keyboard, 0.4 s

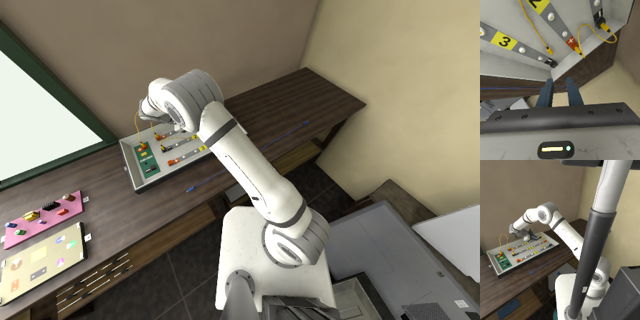R -189 555 556, 66 66 37, -8 -43 90, 23. Camera 686, 0 85 53, 100 0 0

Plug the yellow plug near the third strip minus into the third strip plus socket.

> d20 f36 w15 k13 q7 l7
